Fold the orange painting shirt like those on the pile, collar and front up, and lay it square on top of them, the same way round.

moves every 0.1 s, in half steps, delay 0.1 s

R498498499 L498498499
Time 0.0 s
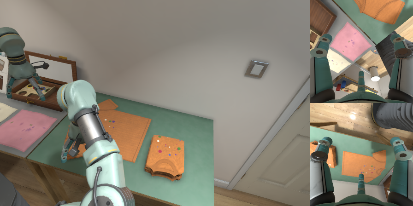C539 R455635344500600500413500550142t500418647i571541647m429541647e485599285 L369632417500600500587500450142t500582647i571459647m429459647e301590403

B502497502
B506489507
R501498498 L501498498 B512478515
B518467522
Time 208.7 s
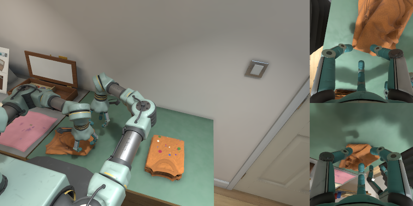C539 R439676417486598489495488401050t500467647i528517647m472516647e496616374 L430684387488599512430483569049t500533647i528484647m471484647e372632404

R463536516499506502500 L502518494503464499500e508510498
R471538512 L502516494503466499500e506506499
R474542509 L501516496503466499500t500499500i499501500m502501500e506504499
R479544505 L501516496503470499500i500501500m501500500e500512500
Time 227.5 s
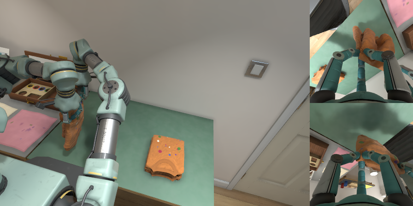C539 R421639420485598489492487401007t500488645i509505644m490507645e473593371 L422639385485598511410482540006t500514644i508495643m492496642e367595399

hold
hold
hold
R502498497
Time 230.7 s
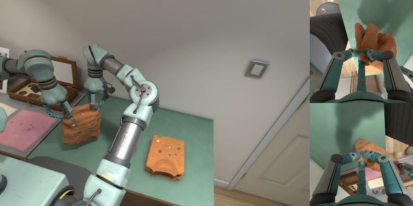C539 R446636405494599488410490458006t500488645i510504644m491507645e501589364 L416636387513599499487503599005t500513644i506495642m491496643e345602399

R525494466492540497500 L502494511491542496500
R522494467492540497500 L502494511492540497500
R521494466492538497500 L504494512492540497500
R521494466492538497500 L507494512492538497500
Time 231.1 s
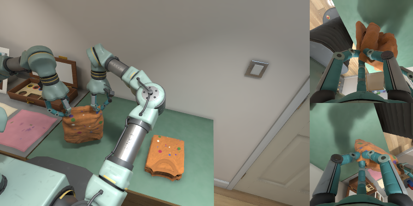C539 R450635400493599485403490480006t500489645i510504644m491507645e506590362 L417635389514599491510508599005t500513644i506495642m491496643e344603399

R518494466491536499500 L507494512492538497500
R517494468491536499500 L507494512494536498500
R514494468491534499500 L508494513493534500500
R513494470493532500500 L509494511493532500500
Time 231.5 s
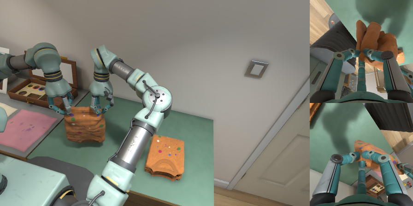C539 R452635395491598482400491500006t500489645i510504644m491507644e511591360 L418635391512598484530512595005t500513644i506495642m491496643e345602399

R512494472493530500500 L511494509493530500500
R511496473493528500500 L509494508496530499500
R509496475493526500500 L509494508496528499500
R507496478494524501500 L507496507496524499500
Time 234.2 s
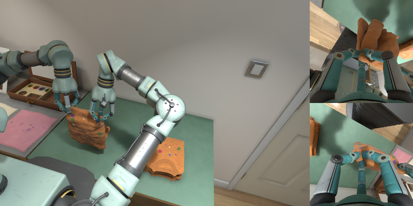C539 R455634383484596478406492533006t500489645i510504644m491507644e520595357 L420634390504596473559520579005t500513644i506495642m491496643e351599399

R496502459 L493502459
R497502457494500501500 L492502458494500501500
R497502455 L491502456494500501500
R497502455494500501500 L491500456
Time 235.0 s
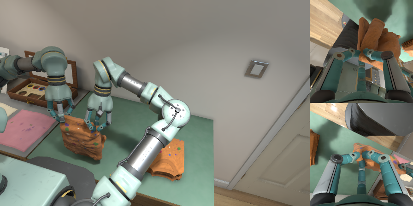C539 R454635371483595473406492533006t500489645i510504644m491507644e524598355 L418635378503595468559524577005t500513644i506495642m491496643e350603400

R498502460496500502500 L492500461496500502500e504516505
R498500463496500502500t500508496i488495493m510492493 L493500464496500502500
R498500467t500510495i486493492m513491492 L492502468494500501500
R497500472497500501500t500512494i484492490m515489490 L495500472
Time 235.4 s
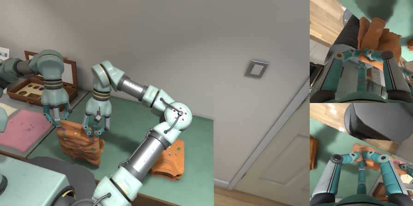C539 R453636364482594471406492533006t500489644i510504644m491507644e526601355 L416636372502594466558527577005t500513644i506495642m491496643e351606401

R497500476t500514492i481490487m518487487 L496500478
R499500483497500501500t500516491i479489485m520486485 L497498483
Rt500516490i478488484m521485484
hold
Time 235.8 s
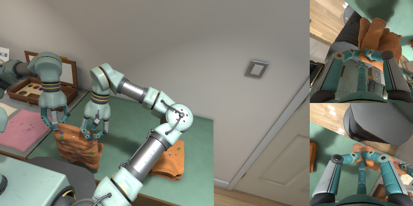C539 R453636361481594470406492534005t500490644i509505644m492507644e527602355 L416636368502593464558528576005t500513644i506495642m491496643e351607401

R499498497t500516490
L498498499
hold
hold
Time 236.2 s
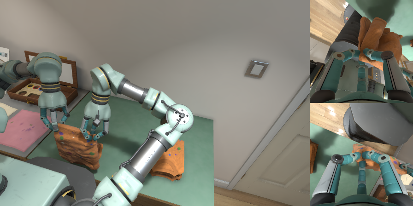C539 R453636361481593470406492534005t500490644i509505644m492507644e527602355 L416636368502593464558528576005t500513644i506495642m491496643e351607401

hold
hold
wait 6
B500498500
B500492500
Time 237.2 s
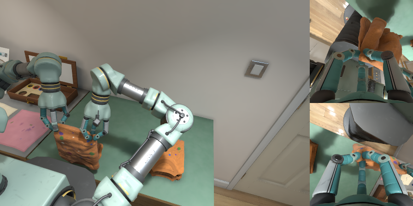C539 R453636361481593470406492534005t500490644i509505644m492507644e527602355 L416636368502593464558528576005t500513644i506495642m491496643e351607401

B501483500
B501473500
B502463500
B502454500
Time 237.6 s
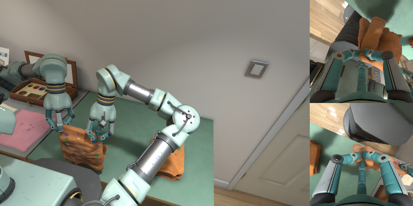C539 R463636359482593470406492534005t500490644i509505644m492507644e538602352 L426636366503593464558528576005t500513644i506495642m491496643e362607399

B502446500
B502441500
B502437500
B503434499
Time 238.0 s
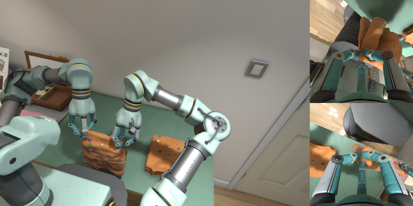C539 R485636354481593470406492534005t500490644i509505644m492507644e555602348 L448636362502593464558528576005t500513644i506495642m491496643e380607395

B503433499
B503433500
R501498498 B502435500
B502439500
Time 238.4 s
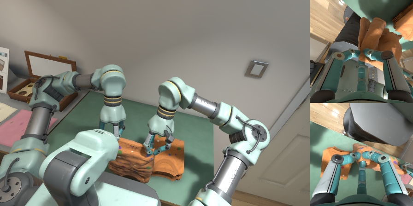C539 R514636348481593470406492534005t500490644i509505644m492507644e583602343 L476636356502593464558528576005t500513644i506495642m491496643e408607389

B502445499
B502451500
B502458500
B501467500
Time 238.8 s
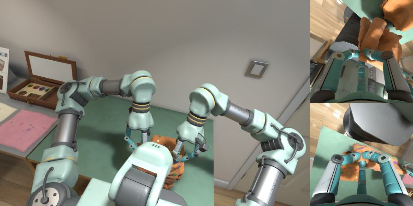C539 R537636343481593470406492534005t500490644i509505644m492507644e607602337 L499636351502593464558528576005t500513644i506495642m491496643e432607384

B501477500
B501488500
hold
hold
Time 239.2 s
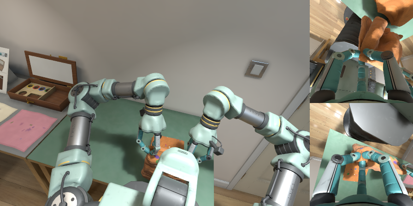C539 R545636341481593470406492534005t500490644i509505644m492507644e617602336 L508636349502593464558528576005t500513644i506495642m491496643e442607382

hold
hold
hold
hold
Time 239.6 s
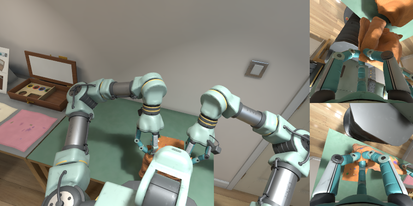C539 R544636342481593470406492534005t500490644i509505644m492507644e617602335 L507636349502593464558528576005t500513644i506495642m491496643e442607382

hold
hold
hold
L499498497
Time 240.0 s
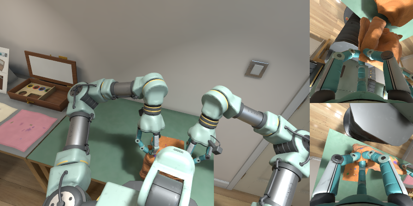C539 R544636342481593470406492534005t500490644i509505644m492507644e618602335 L507636349502593464558528576005t500513644i506495642m491496643e442607382

R499498497
hold
hold
hold
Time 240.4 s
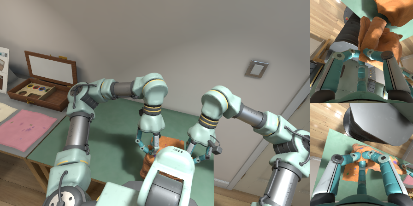C539 R544636342481593470406492534005t500490644i509504644m492507644e618602335 L507636349502593464558528576005t500513644i506495642m491496643e442607382

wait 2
R502506497 L499506497
R502512497 L499514497
R504520498 L501522498
R503524499497500501500 L501524498497500501500
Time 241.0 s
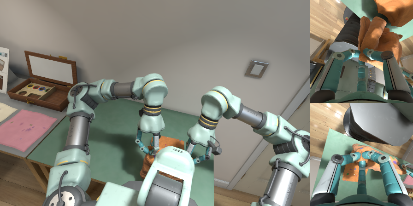C539 R544638341481593470406492534005t500490644i509504644m492507644e618603335 L507638349502593464559528576005t500513644i506495642m491496643e442608383

R504526501 L502526501
R503528502 L502526501
R504528505 L502528504
R503526507 L503528507499500502500
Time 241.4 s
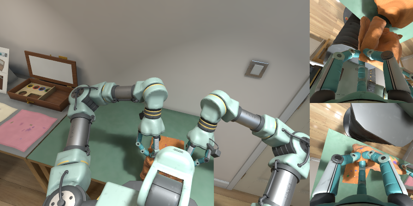C539 R545642342481593468406492534005t500490644i509504644m492507644e619605336 L508641350502593463558529576005t500513644i506495642m491496643e442611383

R506526513497500501500 L503528514
R507526522 L504526522497500501500
R509524530497500501500 L507524529497500501500
R510520536 L508520534497500501500
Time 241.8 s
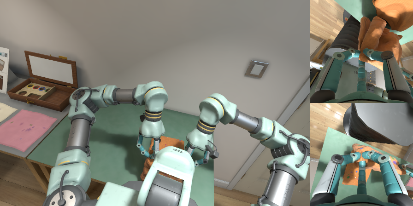C539 R546646344481593467406492534005t500490644i509504644m492507644e619608336 L509646352502593462558530576005t500513644i506495642m491496643e442614383

R509514537497500501500 L508514539497500501500
R509510540 L508510539
R510506543497500501500 L508506542497500501500
R509504544 L509504544
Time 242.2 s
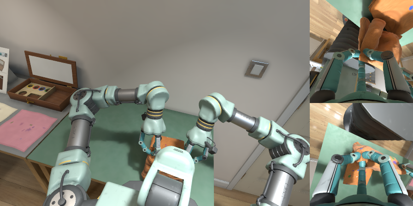C539 R547649350480592466406493534005t500490644i509504644m492507644e619609337 L510649358501592461558531575005t500513644i506495642m491496643e442615384

R509502547497500501500 L509504547497500501500
R508502549 L508504549
R510504550497500501500 L508504549497500501500
R508506549 L508506549
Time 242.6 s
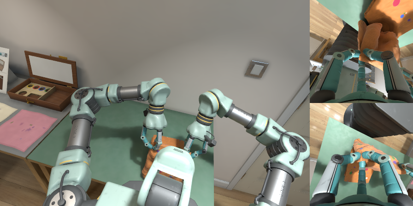C539 R549650359480591464406493534005t500490644i509504644m492507644e616608339 L512650366501591459558533574005t500513644i506495642m491496643e444613384

R509508547 L507508548499500502500
R509510547497500501500 L507510548499500502500
R509512547 L507512548497500501500
R508514549497500501500 L508514549497500501500
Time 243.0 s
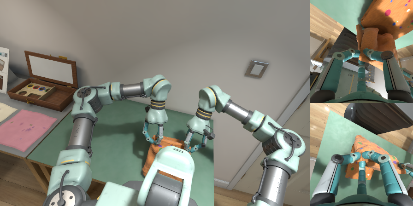C539 R550652367479590463406493534005t500490644i509504644m492507644e612608341 L513652374500591458558535574005t500513644i506495642m491496643e446612384

R508516549 L508516546497500501500
R508516546497498501500 L508516546
R507518543 L507516543499500502500
R508518542497500501500 L507518543499500502500
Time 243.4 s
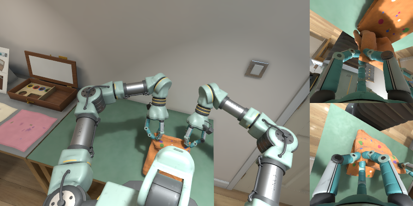C539 R551655375479590461406493534005t500490644i509504644m492507644e608608344 L515655382500590456558536573005t500513644i506495642m491496643e450611384

R508520542 L507520541497500501500
R508522542497500501500 L507522541
R508524539t500514492i480489486m518487486 L506524538497500501500
R507526536t500513493i481490488m517488488 L504526537
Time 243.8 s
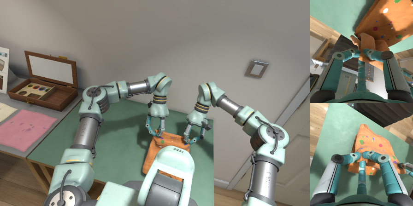C539 R553658381479589460406493534005t500490644i509504644m492507644e604608346 L516658388500589454557538573005t500513644i506495642m491496643e453612384

R507526533499500502500t500511494i484492490m514489490 L504526534499500502500
R505526532497500501500t500509496i487494493m511491493 L505526532499500502500
R506526531t500511494i484492490m514489490 L504526529497500501500
R504524529t500510495i486493492m513490492 L504526529
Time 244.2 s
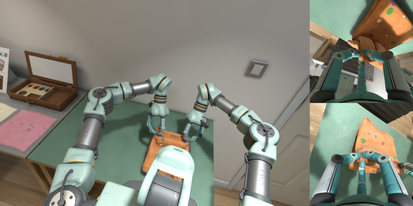C539 R554662387478588458406493534005t500490645i510504645m492507645e600610349 L517662394499588453557539572005t500513644i506495642m491496643e457613384

R504524527t500506497i490495495m508493495 L504524527
R503524524499500502500 L503524524499500502500
R504524519 L503522521
R505522518497500501500t500507497 L502522518499500502500
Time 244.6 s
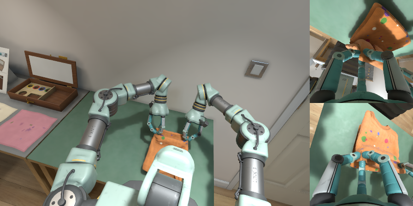C539 R554667393478588457406493534006t500489645i510504645m492507645e593613352 L518667400499588452557540572005t500513644i506495642m491496643e463615385

R503520517 L501520517
R502520516 L500520514
R501520513i489495494m509492494 L500520514
R501518510500500500500 L501516510498500499500
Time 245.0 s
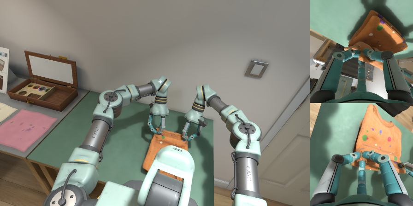C539 R555671396478587456406493534006t500489645i510504645m492507645e588616354 L518671403498587451557541571005t500513644i506495642m491496643e466617385

L501510506
hold
hold
hold
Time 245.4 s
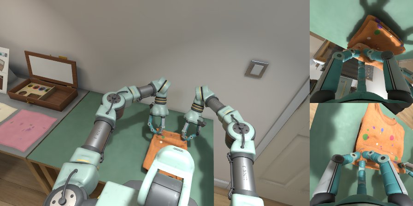C539 R555673398478587456406493534006t500489645i510504645m492507645e587617355 L519673404499587451557541571005t500513644i506495642m491496643e468618384

L498498496
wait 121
R501500498 L498500499
R502502504 L501502503
R502504508 L500504507
R502506511503500499500 L501506510
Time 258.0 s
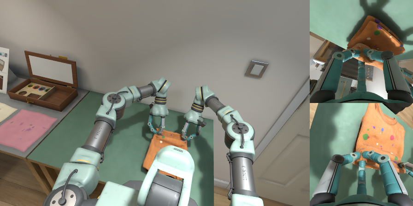C539 R555673398478587456406493534006t500489645i510504645m492507645e585617355 L519673405499587451557541571005t500513644i506495642m491496643e469618384

R502508511 L499508512499500502500
R502510511 L499510512
R502512511503500499500 L498510511
R501512510504500498500 L499512509
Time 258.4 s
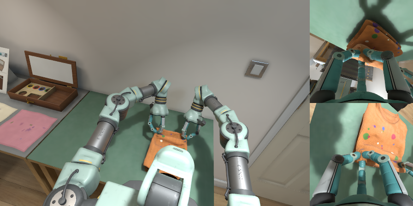C539 R555675401478587457406493534006t500489645i510504645m492507645e580619357 L519675408498587450556542571005t500513644i506495642m491496643e473619384

R501512510 L497514508
R502514508504500498500 L498516506
R501518506 L499518504
R501518503503500499500 L498518503
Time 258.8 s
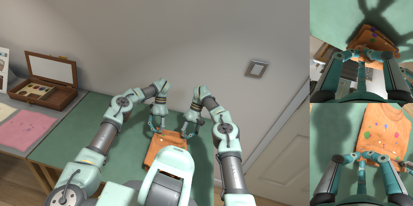C539 R556677404479588458406493534006t500489645i510504645m492507645e573622358 L519677410498587450557542571005t500513644i506495642m491496643e477621383

R500518500503500499500 L499518502
R501516498 L497516501500500500500
R501514496503500499500 L498514499
R501512496503500499500 L498512496
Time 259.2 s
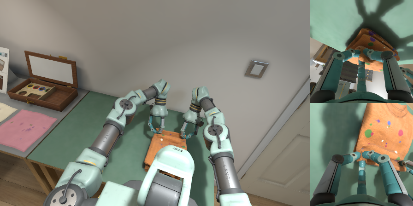C539 R556681406479589459406493534006t500489645i510504645m492507645e568626359 L519680411498586450557542571005t500513644i506495642m491496643e479623383

R500506493
L497504493
hold
R501498488
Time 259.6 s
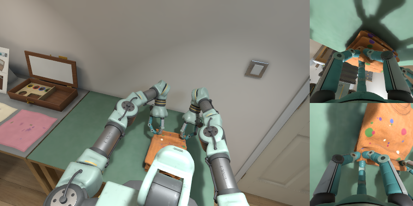C539 R556682407479589460406493534006t500489645i510504645m492507645e566627359 L519682412498586450556542571005t500513644i506495642m491496643e480624383

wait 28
Ri490495494 Li484511488m519510487
R501498488t500503498i494498497m505495497 Lt500490495i491507493m513506493
R501500488t500497500i501502500m497499500 Lt500501500i503500501m500499500
Rt500493501i506504501m493502501 Lt500507502i511495504m492494503
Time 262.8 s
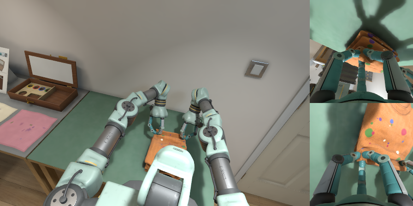C539 R556682407479589460406493534006t500489645i510505645m491507645e566628359 L519682412498586450556542571005t500513644i506495643m490496643e480624383

Rt500493501i506505501m493502501 Lt500508502i512495504m491494503
Rt500495501i506504501m494502501 Lt500507502i512495503m491494503
Rt500495501i505503501m495502501 L498498492t500505501m494496501
Rt500497500m497502500 Lt500502500i503498500
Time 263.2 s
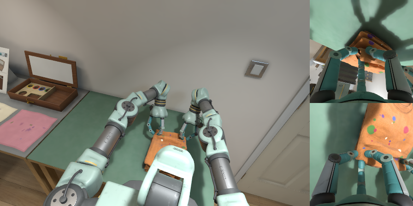C539 R556682407479589460406493534020t500482646i515509646m484509646e566628359 L519682412498586450556542571025t500521646i517490646m482490646e480624383

R501498488 L498500492m499499500
Re507500500
Rt500497500i503501500m497502500e510500499 Lt500502500i502499500m498499500
R501498488e514498500
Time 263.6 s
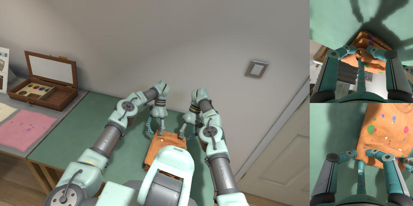C539 R556682407479589460406493534027t500479647i519511647m481511646e566628359 L519682412498586450557542571031t500523646i520488646m480488646e480624383

R499500487t500495500i504502500m496502500e520496499 Lt500505500i504498500m496498500
Rt500496500i503502500m497502500e523494498
R502500487
L498500492
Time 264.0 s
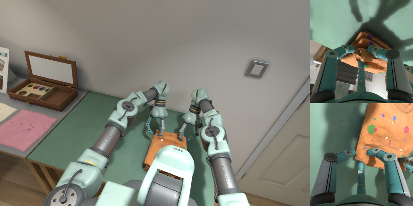C539 R556683407479589460406493534036t500474647i522513647m477513647e569627359 L519682412498586450557542571039t500528647i524486646m476486646e480624383

R501498488t500497500i503502500m497502500 Lt500502500i503498500m498499500
Rt500497500 Lm498499500
R499498487 Li502499500
hold
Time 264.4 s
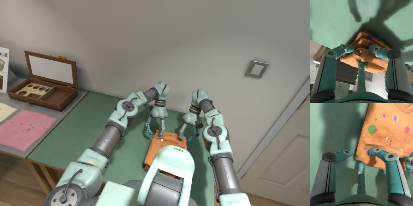C539 R556683407479589460406493534042t500471647i525514647m475515647e569626359 L519683412498586450557542571044t500530647i526485646m475485646e480625383

Rt500497500i503502500m497502500 L497498493t500503500i502499500m497498500
R501498488t500497500
hold
hold
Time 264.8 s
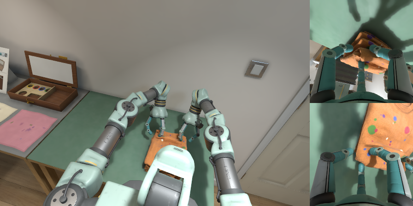C539 R556683406479589460406493534048t500468647i528516647m472516647e571626358 L519683412498586450557542571048t500533647i528484647m472484646e480625383

hold
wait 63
R499496490 L498498496
R501494491503500499500 L497500501503500499500
R502490494 L498500506506500499500
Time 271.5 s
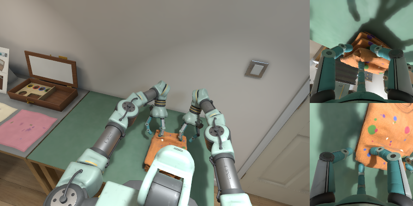C539 R556683406479589460406493534050t500467647i528516647m472517647e571626359 L519683412498587450557542571049t500533647i528484647m472483646e481625382

R505486496 L498500511511500498500
R505482496504500498500 L499498516512500496500
R503480495504500498500 L498498518512500496500
R502484494 L497498512509500497500
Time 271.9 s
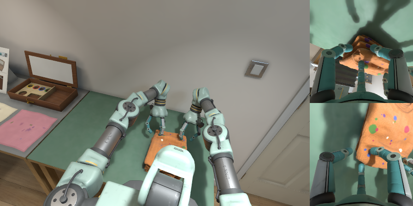C539 R557681408480590462406493534050t500467647i528516647m472517647e569625359 L519683416500589455557537573050t500533647i528484647m471483646e481625382

R501490491503500499500e512494496
hold
hold
hold
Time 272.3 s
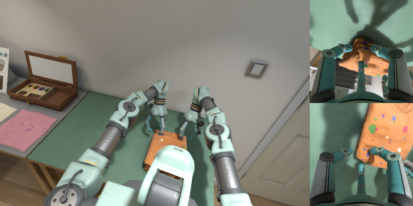C539 R557680408480591463406493534050t500467647i528516647m472517647e570624359 L519683417500590457558535574050t500533647i528484647m471483646e481625382

hold
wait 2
R502490489503500499500 L498494496504500501500
R506484492506500499500 L496492502507500500500
R508474491508500498500 L496486507508500498500
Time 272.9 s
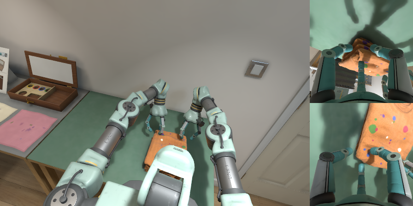C539 R558680408480591463406493534050t500467647i528516647m472517647e573622358 L519683417500591458558535574050t500533647i528484647m471483646e481624382

R509468489509500497500 L496482507511500498500
R509462489512500496500 L496476507511500498500
R511458488515498496500 L494468506514500497500
R512452486516498494500 L493462503516500498500
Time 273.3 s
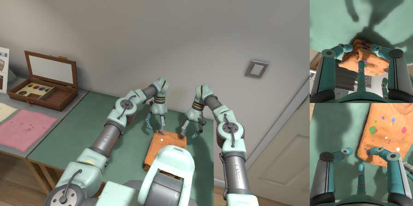C539 R559675408482593468406493533050t500467647i528516647m472517647e583616356 L519681420501593463558530576050t500533647i528484647m471483646e477621383

R514450486516498494500 L492454502516500498500
R517448482516498494500 L491452499516502498500
R519448482516498494500 L489450498516502498500
R521448480516498494500 L486450496516504498500
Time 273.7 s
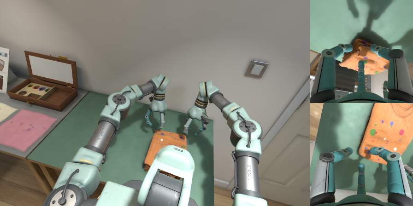C539 R562668406486596477405493531050t500467647i528516647m472517647e593609352 L518674421502596471559523578050t500533647i528484647m471483646e470615384

R521448480516496494500 L483450496516504498500
R522448478515494496500 L483450496514504497500
R523448477515492496500 L483450496514506497500
R522450474512492496500 L482452495513506499500
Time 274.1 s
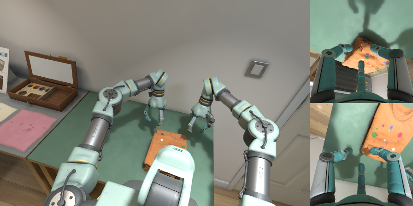C539 R565660404489598485404494528050t500467647i528516647m472517647e601603347 L516667421502598479560516578050t500533647i528484647m471483646e463610384

R523452472512490496500 L480452494513508499500
R523456472509490497500 L480454494511508498500
R522458474509490497500 L481456492509508497500e475486498
R519462475508490498500 L481462492508506498500e478488497
